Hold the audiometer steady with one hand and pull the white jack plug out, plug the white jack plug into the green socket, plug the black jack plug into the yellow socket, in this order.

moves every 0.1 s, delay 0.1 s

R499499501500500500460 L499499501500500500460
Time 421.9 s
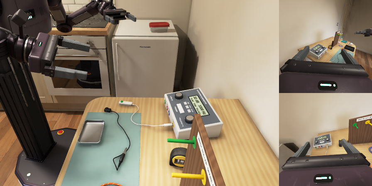C534 R467556372594529518512521403110e346584369 L482561498554507416416495446110e379586575

R501500502500500500460 L501500498500500500460
R504502503499500501460 L506502495501499501460
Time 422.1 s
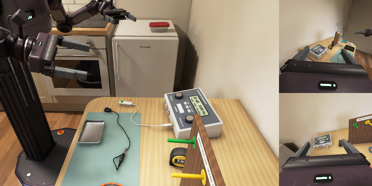C534 R467556372594529518512521403110e346584369 L483562497554507416416495446110e379586575

R510504504499500502500 L513505491503498502500
R515506507498500502460 L519507486504497503500
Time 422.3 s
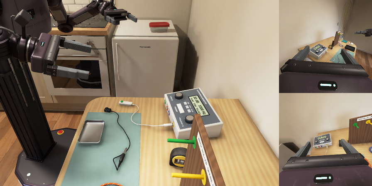C534 R469557373593531518512520403090e347583367 L485563495555510417417495445095e383586576

R521510509497500503460 L527510480505496504460
R526512512497499505460 L533512475506495505460
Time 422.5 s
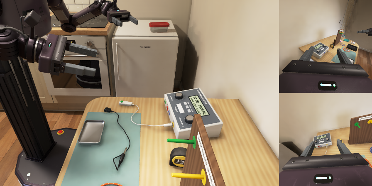C534 R474559375593533517512518402062e350581365 L491565491556514419418494442066e390586576

R531514514497499506472 L538514472507495506460e549502486
R535517515496500506500 L540515470507494506460
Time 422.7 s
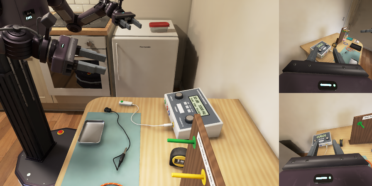C534 R481563378591538517512517402034e356578361 L500568485559521422421494439037e401586573

R536520516496500506500e537496495 L541515469508494506463
R534522516496500506500e539501502 L540515469508494506500
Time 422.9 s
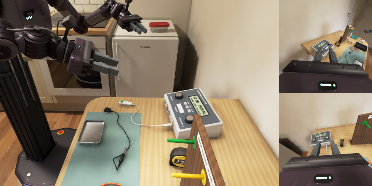C534 R489567381589543516511514402034e364577359 L510572478561528426424494435008e412586568

R533524517496499506500e539502506 L540515469508494506500
R533526516496499506500e538503509 L540515469508494506500
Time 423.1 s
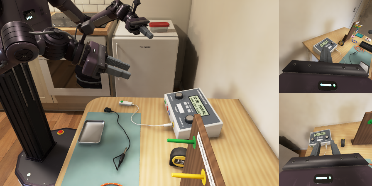C534 R497573385587548515511512401034e372577361 L519575471563535431427494432000e422585561

R532528515496499507500e537503512 L540515469508494506500
R530530515495499507500 L540515469507494506500
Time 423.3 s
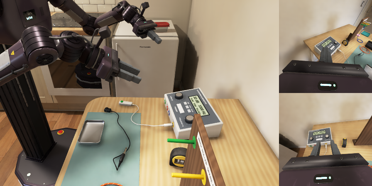C534 R504579388584553514511509401034e380578363 L528579464564542436431495428000e431583552

R529531515495500507500 L540514468507494506500
R528532515496500506500 L540514469508494507500
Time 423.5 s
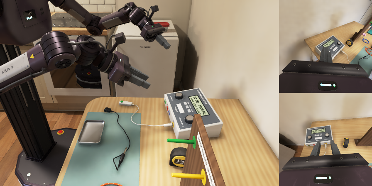C534 R511587391581558512510506401034e387578366 L538582457564549441434496425000e438579544

R526530514496499506500 L539513470508494506500e531474452
R523526512497499505500 L536513471507494505500e526471452
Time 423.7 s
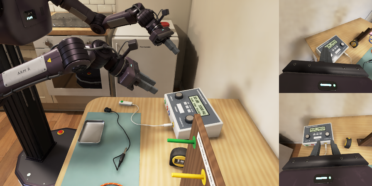C534 R517594394578562511511503401034e393578369 L547586451564555447438497422000e445574534

R519521510497500504500 L530512474506495505500e521468456
R515517508498500503500 L525508480505496504500e517467460
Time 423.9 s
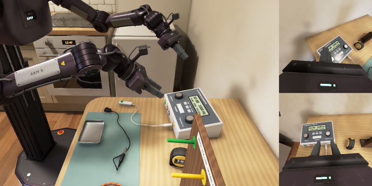C534 R522599396576565509511502401034e397577372 L555589445564560452441499419000e450567525

R510512507498500502500 L518505486503497503500
R506508505499500502500 L511503491502498502500
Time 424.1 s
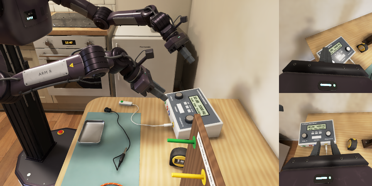C534 R525602397574566509511501401034e400577374 L559590441563563455443499418000e452561518

R503504503 L504501495
L500500499
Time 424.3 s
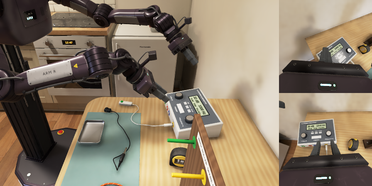C534 R526604397574567509511500401034e401577374 L561591440563564456443500418000e453558515

hold
hold
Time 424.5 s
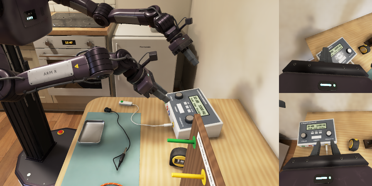C534 R526603397574567509511500401034e401577374 L561591440563564456443500418000e453558515

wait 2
L497499501
R498498502 L496498501
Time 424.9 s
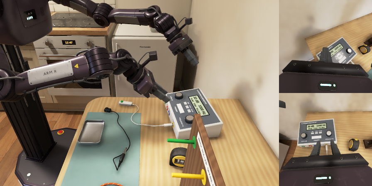C534 R526603397574567509511500401034e401577374 L561591440563564456443500418000e453559515

hold
hold
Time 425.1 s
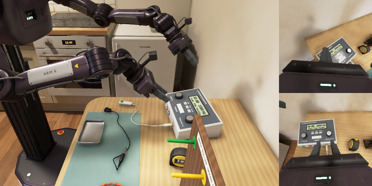C534 R526603398574567509511500401034e401577374 L560591440563564456443500418000e453559515

L498499502
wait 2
R499502501e503503503 L498502501e501500495
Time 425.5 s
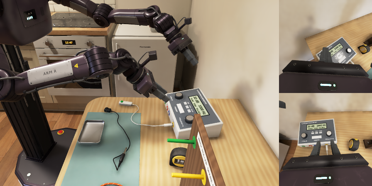C534 R526603398574567509511500401034e401577374 L560591440563564456443500418000e453559516

R499509501e503510503 L498509501e501507495
R499517501e503517502 L498517501e501513496
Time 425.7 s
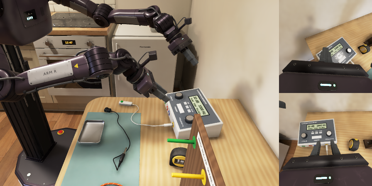C534 R526604398574567509511500401034e401579375 L560592440563564456443500418000e453561515

R499523501e502520501 L499523501e501517496
R499525501e502521501 L499524502e501518496
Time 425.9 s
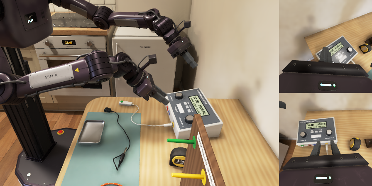C534 R526609398574567509511500401034e401584375 L560597440563564456443500418000e453566515

R499522500e502520502 L498522501e501518496
R498518501e503519502 L498518501e501516496
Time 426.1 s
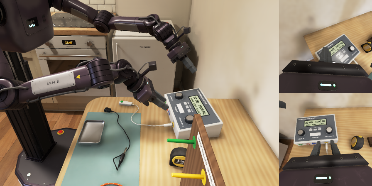C534 R526615398574567509511500401034e401588375 L561603440563564456443500418000e453570515

R498518501e503519502 L498518501e501516496
R499518501e503519501 L498518502e501516496
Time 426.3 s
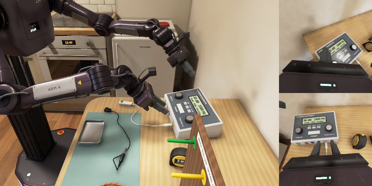C534 R526619398574567509511500401034e401593375 L560607440563564456443500418000e453575515

R499519501e503519501 L498519502e501516496
R499517501e504518501 L498517501e501515496
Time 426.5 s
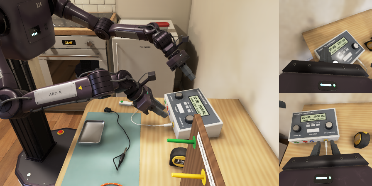C534 R526623398574567509511500401034e401597375 L560611440563564456443500418000e453579515

R499512501e505517502 L498512501e502514496
R499504501e505510502 L498504501e502507496
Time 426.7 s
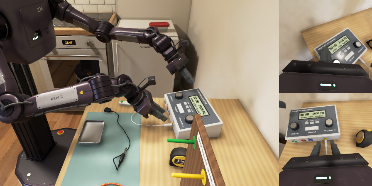C534 R526628398574567509511500401034e401601375 L560615440563564456443500418000e453583515

hold
hold
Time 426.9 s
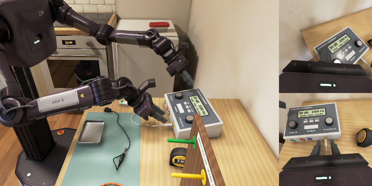C534 R526628398574567509511500401034e401602375 L560616440563564456443500418000e453584515

hold
hold
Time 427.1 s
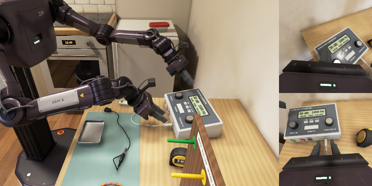C534 R526628398574567509511500401034e401602375 L560615440563564456443500418000e453584515

R501504501 L500505501
R503508501499500500500 L501510500
